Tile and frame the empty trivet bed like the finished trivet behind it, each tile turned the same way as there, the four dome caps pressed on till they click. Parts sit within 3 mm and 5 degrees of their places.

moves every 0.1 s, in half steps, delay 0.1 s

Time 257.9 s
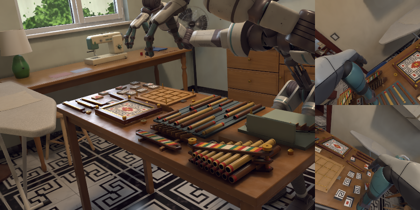C518 R472552695501600500417500444119t521486652i530630654m506630655e546562787 L504540535501600500583499556119t522514652i530370654m506370654e619534501

hold
L502500494500496500500t500497501i500503501m500504500
L509500487500488500500t500493501i500507501m500507500
L519500469500472500500t500490501i500510501m500510500
L530500451500456500500t500489500i500510500m500511500e519480493
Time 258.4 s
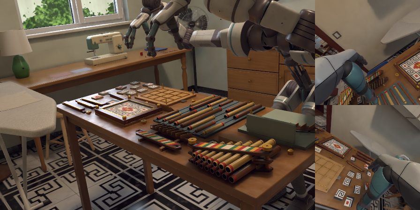C518 R472552695501600500417500444119t521486652i530630654m506630655e546562787 L505540533501600500579499561112t522508653i530376655m506375654e619534501

L539500435500442500500t500490500i500510500m500511500e536454492
L546498423500432500500t499490500i500510500m500511500e544430496
L550498416499428499500t500490500i500510500m500511500e540432500
L550496416499426499500t500489500i500510500m500511500e530440505
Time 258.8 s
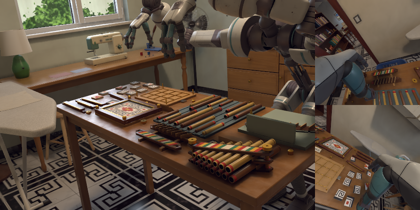C518 R472552695500600500417500444119t521486652i530630654m506630655e546563787 L514541519500600501545499589086t521496653i530389655m506389654e626525499

L550504416499426499500t500488500i500511500m500511500e525446508
L547506416499426499500t499500500i500499500m499500500e519448512
L547524419499428499500t500492500i500505500m500503500e516454512
L545552422499432499500t500501500i500502500m500502500e515460510
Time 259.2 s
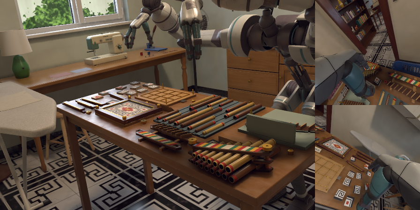C518 R472552695500600500417500444119t521486652i530630654m506630655e546563787 L525542501499600501492499600069t521487653i530397655m505398654e632514501

L537584434499442499500t500496500i500504500m500505500e510488501
L528604450499456499500t500498500i500502500m500501500e504520490
L519618463500468500500t501486499i500509499m500504499e500544482
L513622474500478500500t500499500i500502500m500502500e497548482
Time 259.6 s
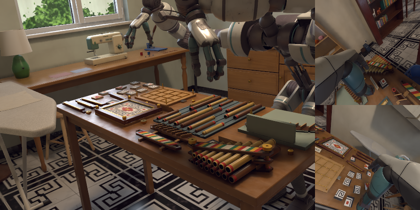C518 R472552695500600500417500444119t521486652i530630654m506630655e546562787 L533560489500600500455500589060t521482653i530402655m506401655e634511501

L510622482500484497500t500499500i500502500e498530490
L506622490500490497500t499505500i500497500e493528493
L502612494500494500500t500502500e492538491
L503604497e492548488
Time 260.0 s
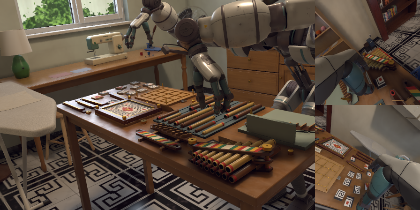C518 R472552695500600500417500444119t521486652i530630654m506630655e546562787 L535586485500600500445500584056t521480653i530404655m506403654e633519498

L503580497500498500500e494536492
L501552499e496520496
L500524500
L499508501
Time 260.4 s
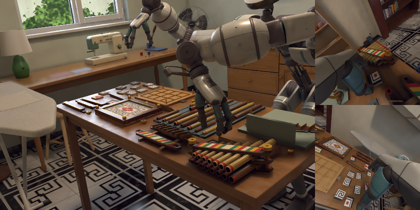C518 R472552695500600500417500444119t521486652i530630654m506630655e546562787 L536601485500600500444500583057t521480653i530403655m506403654e632527496

hold
hold
hold
L497502492500502500500
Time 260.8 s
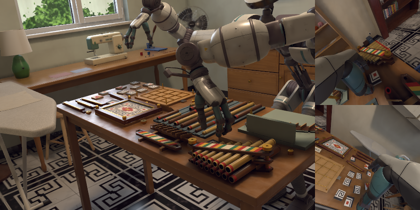C518 R472552695501600500417500444119t521486652i530630654m506630655e546562787 L535602485500600500444500583057t521480653i530403655m506403654e632527496

L492508485
L493516483500504500500
L493520486
L497526492
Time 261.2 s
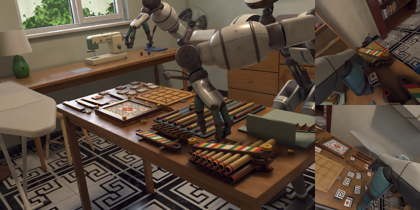C518 R472552695501600500417500444119t521486652i530630654m506630655e546562787 L534604482501600500446500584057t521480653i530403655m506403654e631529496

L497532497
L500534500
L500530500
L500520500
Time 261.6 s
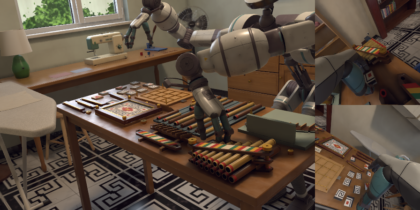C518 R472552695501600500417500444119t521486652i530630654m506630655e546562787 L534612481500600500446500584057t521480653i530403655m506403654e630533495

L500512500
L500506500e499496501
hold
hold
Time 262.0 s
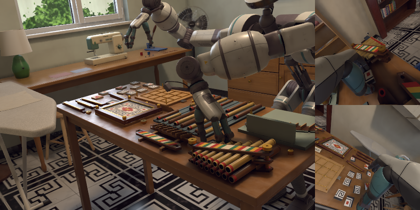C518 R472552695500600500417500444119t521486652i530630654m506630655e546562787 L534613481500600500446500584057t521480653i530403655m506403654e630533495

hold
L500502500501500501500t500496500i500503500m500504500
Lt500493500i500507500m500507500
Lt500490500i500510500m500510500
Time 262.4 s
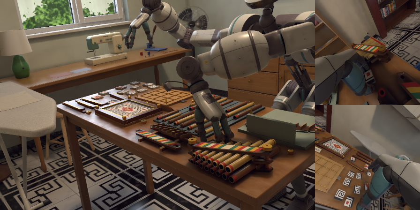C518 R472552695501600500417500444119t521486652i530630654m506630655e546562787 L534613481500600500446499584054t521479653i530404655m506405654e630533495

Lt500499500i500501500m501500500
Lt500496499i500501499m500500499
L500504500500500500500t500492498i500503499m500501499
Lt501490498i500505499m500503499
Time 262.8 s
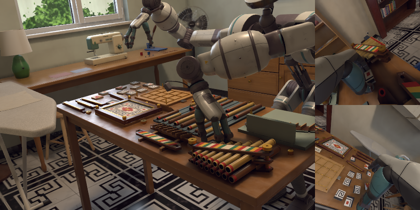C518 R472552695501600500417500444119t521486652i530630654m506630655e546562787 L534613481500600500446500584047t522476653i530408654m506408654e630533495

L500502500i500506499m500504499
L500500500t500491499m500505499
L500488500i500506499
L500470500
L499438504500502500500
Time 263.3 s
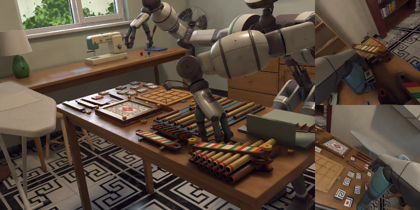C518 R472552695501600500417500444119t521486652i530630654m506630655e546562787 L534612481500600500446500584046t522475653i530408654m506408654e630533495

L500418516500504500500e507460507
L496436558500516500500e502458510
L493470601499528499500e496470510
L489490624499534499500e488482511
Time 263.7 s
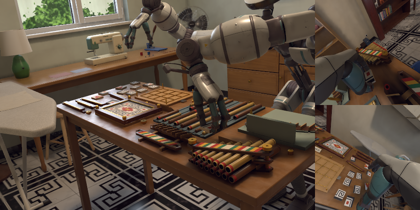C518 R472552695500600500417500444119t521486652i530630654m506630655e546562787 L533598493499600500456500590046t522475653i530409654m506409654e632524497

L491500628501534499500e481488513
L489502627501534499500e477490514
L489502627501534499500e471490517
L491502628503534500500e469486520
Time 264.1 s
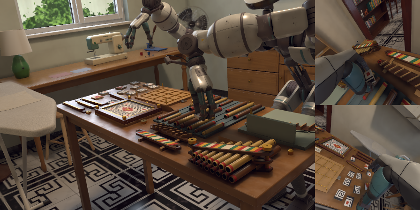C518 R472552695501600500417500444119t521486652i530630654m506630655e546562787 L530598516500600499477501597046t522475653i530409654m506409654e628522499

L491500628503534500500e466484523
L491498628500536500500e459486528
L491502628501536499500e455492530
L489500627503534500500e453488535
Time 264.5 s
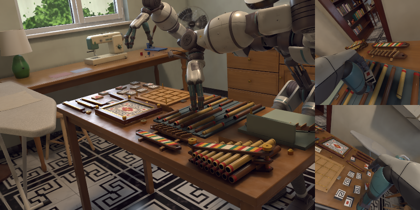C518 R472552695501600500417500444119t521486652i530630654m506630655e546562787 L528598543500600499503501600046t522475653i530409654m506409654e620520504

L489502627503534500500e449488540
L491500628501534499500e446490543
L491500628500534500500e443496546
L492502627500536500500e444494552
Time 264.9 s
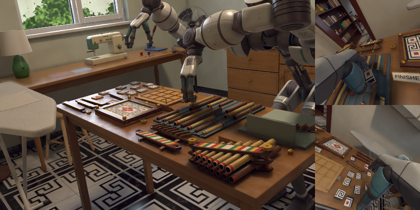C518 R472552695500600500417500444119t521486652i530630654m506630655e546562787 L525598571500600500528500596046t522475653i530409654m506409654e609517513

L489500627503536500500e446494551
L489498627503534500500e445496556
L492500627503534500500e446496561
L492502627500534500500e446496564
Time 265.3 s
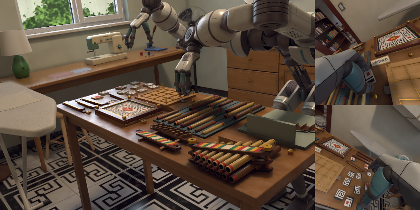C518 R472552695501600500417500444119t521486652i530630654m506630655e546562787 L523598598500600500552500586046t522475653i530409654m506409654e596516524

L489502624500534500500e447500566
L490508614501532501500e453506562
L493514598503528500500e461510553
L496518565503518500500e473510537
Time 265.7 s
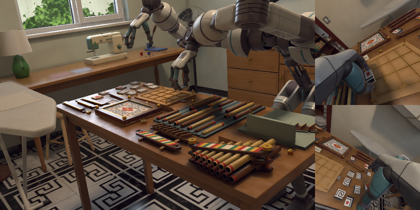C518 R472552695501600500417500444119t521486652i530630654m506630655e546562787 L520600626501600499572500569046t522475653i530409654m506409654e582516542

L496518534501510501500
L498512511
hold
hold
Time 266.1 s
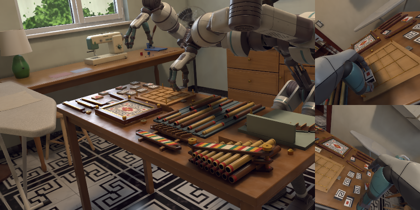C518 R472552695501600500417500444119t521486652i530630654m506630655e546562787 L520602630500600500575500566046t522475653i530409654m506409654e580517545

hold
L504506498500502500500
L508512499500504500500
L507520498500504500500
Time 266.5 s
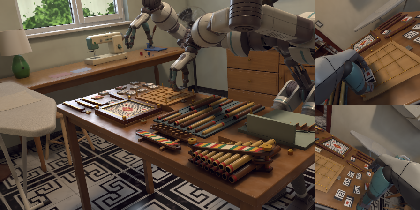C518 R472552695501600500417500444119t521486652i530630654m506630655e546562787 L520603630500600500576500565046t522475653i530409654m506409654e580517544

L504524498
L501524499500502500500
L500520500
L500514500
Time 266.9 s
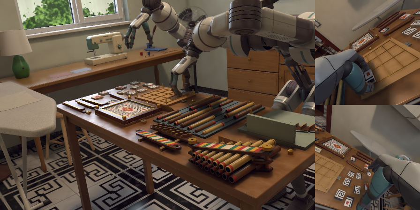C518 R472552695501600500417500444119t521486652i530630654m506630655e546562787 L521608630500600500577500563046t522475653i530409654m506409654e579520543

L500510500
hold
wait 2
L500504500t500495499i500503500m500502500
L500504500501500499500t500499500i500500501m500501500
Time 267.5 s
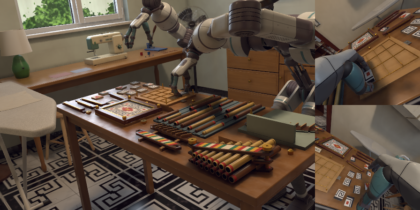C518 R472552695500600500417500444119t521486652i530630654m506630655e546562787 L521609630500600500577500563046t521475653i530409654m506408654e579522543

Lt500501500i500499500m500499500
Lt500501500
Lt500501500i500499500m500499500
Lt500501500i500498500m500498500
Lt500504500i500495500m500496500
Lt500505500m500495500
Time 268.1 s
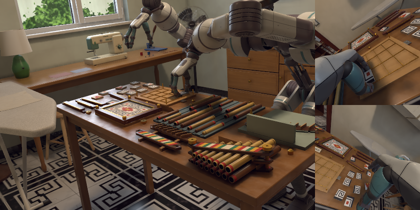C518 R472552695500600500417500444119t521486652i530630654m506630655e546562787 L521609630500600501577499563049t521476653i530407654m506407654e579522543

Li500495500
L500496500t500504500m500497500
L500488500
L498470496i500501500m500501500e509476502
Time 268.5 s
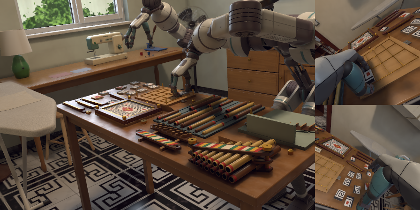C518 R472552695500600500417500444119t521486652i530630654m506630655e546562787 L521609630501600501577499563058t521481653i530402654m506402654e579522543

L495448493t500499500
L488432484
L474424466
L465436453e531470474
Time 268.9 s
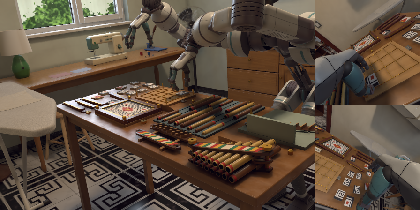C518 R472552695500600500417500444119t521486652i530630654m506630655e546562787 L519597628500600501577499563057t521481653i530403654m506403654e583515540

L459460447
L465482455499500501500
L474494469
L486498485
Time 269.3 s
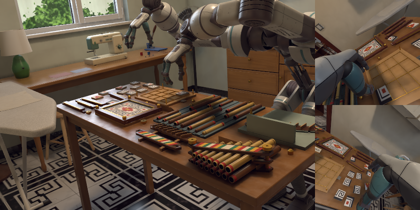C518 R472552695500600500417500444119t521486652i530630654m506630655e546562787 L512590618501600500577499564057t521481653i530403654m506403654e587513536

L495500493
hold
L500500500
hold
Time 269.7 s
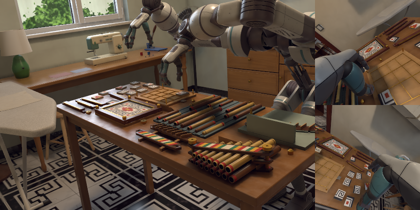C518 R472552695500600500417500444119t521486652i530630654m506630655e546562787 L510590616500600500577500563057t521481653i530403654m506403654e588513535

B500499500
B499497500
B499493500
B498489500
B497485500
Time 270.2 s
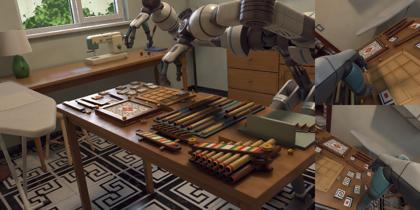C518 R471552697500600500417500444119t521486652i530630654m506630655e545562790 L510590617500600500577500564057t521481653i530403654m506403654e587513537

B497481500
B496478500
B496475500
B495472500
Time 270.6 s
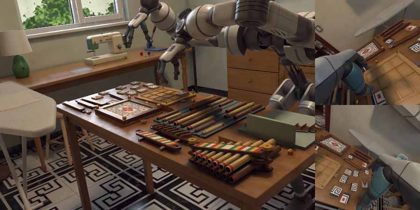C518 R468552703500600500417500444119t521486652i530630654m506630655e542562796 L507590624500600500577500564057t521481653i530403654m506403654e584513543

B495470500
B494468500
B494465500
B494463500
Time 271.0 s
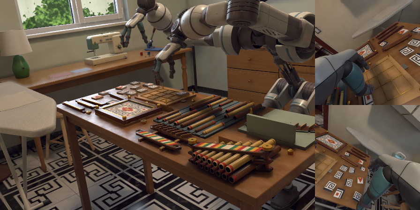C518 R463552715500600500417500444119t521486652i530630654m506630655e537562807 L501590636500600500577500563057t521481653i530403654m506403654e579513555

B493462500
B493462500
B493461500
B493461500
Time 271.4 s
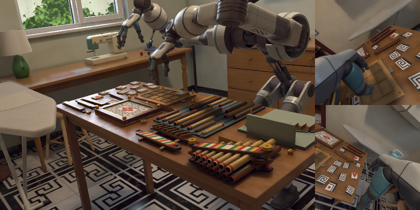C518 R456552730501600500417500444119t521486652i530630654m506630655e530562822 L495590651500600500577500564057t521481653i530403654m506403654e573513570

B493461500
B493461500
B494462500
B494463500
